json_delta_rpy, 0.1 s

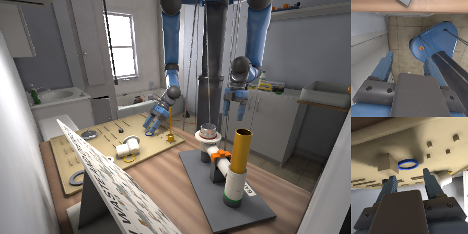R 391 -239 889, 55 -42 -72, 60 80 0, 60. L 308 155 970, 11 -3 -99, -64 -77 -5, 70. Base. Camera 1064 120 1268, -88 -28 -39, -30 95 -1

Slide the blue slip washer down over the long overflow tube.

{"right": {"position": {"x": -0.1, "y": -0.8, "z": -3.5}}}
